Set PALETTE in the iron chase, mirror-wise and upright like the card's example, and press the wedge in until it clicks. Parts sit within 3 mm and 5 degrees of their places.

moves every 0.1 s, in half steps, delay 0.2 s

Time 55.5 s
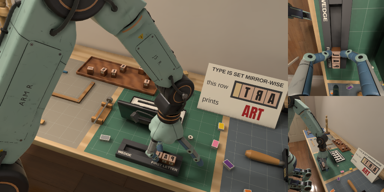C540 R526663377499600496575503566085t500480646i516511646m402556627e475536355

Rt500491500i510506500
Rt500486499i509505498
Rt500483499i508505498
Rt500494500i505503500
Rt500504501i501500502
Rt500508501i499498502
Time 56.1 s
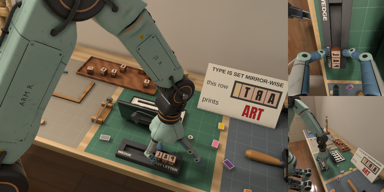C540 R526663377499600496575503566101t500465645i524515644m402556627e475536355

Rt500506501
Ri498498501
hold
Rt500501500
hold
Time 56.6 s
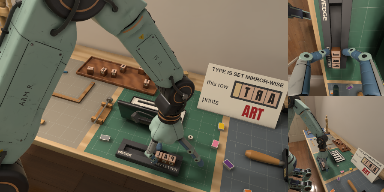C540 R526663377499600496575503566095t500473647i523514647m402556627e475536355

hold
R500496500
R500488500
R500474500
R500458500
R498436506500498500500
R493416515
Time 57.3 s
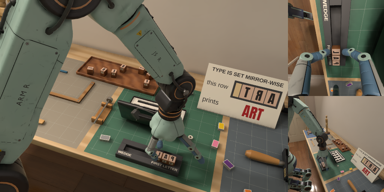C540 R526656377499600496575503566095t500473647i523513647m402556627e472533353

R486402537500496500500
R477404563502496501500
R468424591502496501500
R462450609502494501500
R458476621502494501500
